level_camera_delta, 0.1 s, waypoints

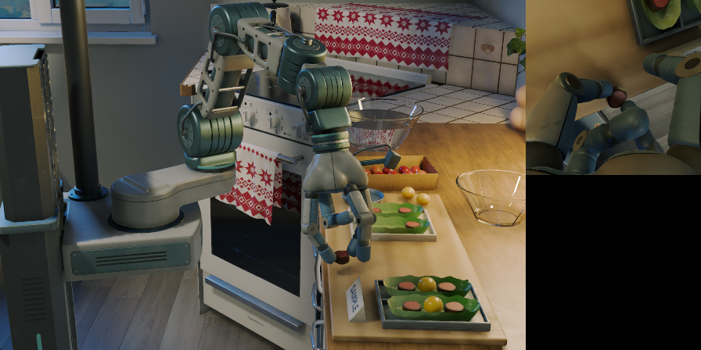R 130 516 1103, 13 95 -29, -91 0 -42, 23, tips 0 -15 157, 58 0 157, 0 27 161, 23 0 98. Base. Camera 566, 0 33 94, 100 0 0

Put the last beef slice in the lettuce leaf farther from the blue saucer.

R509482509500500500499t500497502i500500500m500497498r500500500 B500500500
